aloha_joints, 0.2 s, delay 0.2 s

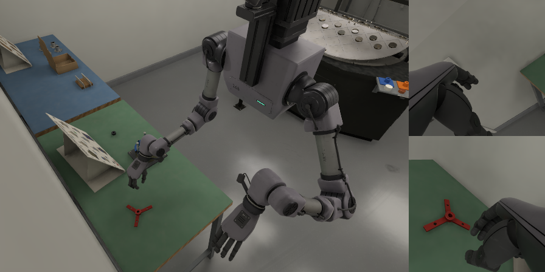R joints -2 4 85 16 -43 -15, 468 -267 94, 6 5 -100, 98 17 7, 26, tips 15 27 125, 22 67 125, 5 68 126, -11 40 66, -27 38 59. L joints 9 40 127 -145 92 -157, 440 270 409, 0 0 -100, -100 0 0, 96, tips 15 12 123, 26 -105 124, 5 -106 125, -16 -106 122, -40 -102 103. Torso joints 737. Base. Camera 747 425 1193, -50 -48 -72, -73 68 5
[0.163, 0.704, 2.210, -2.532, 1.602, -2.746, 1.00, 0.015, 0.012, 0.123, 0.026, -0.105, 0.124, 0.005, -0.106, 0.125, -0.016, -0.106, 0.122, -0.040, -0.102, 0.103, -0.043, 0.062, 1.479, 0.276, -0.742, -0.269, 0.27, 0.015, 0.027, 0.125, 0.022, 0.067, 0.125, 0.005, 0.068, 0.126, -0.011, 0.040, 0.066, -0.027, 0.038, 0.059, 0.737, 0.000, 0.000, 0.000]

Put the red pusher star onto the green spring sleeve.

[0.163, 0.705, 2.210, -2.529, 1.601, -2.744, 1.00, 0.015, 0.012, 0.123, 0.026, -0.105, 0.124, 0.005, -0.106, 0.125, -0.016, -0.106, 0.122, -0.040, -0.102, 0.103, 0.202, -0.010, 1.133, 0.489, -0.720, -0.689, 0.27, 0.015, 0.027, 0.125, 0.022, 0.067, 0.125, 0.005, 0.067, 0.126, -0.012, 0.040, 0.066, -0.027, 0.038, 0.060, 0.737, 0.000, 0.000, 0.000]
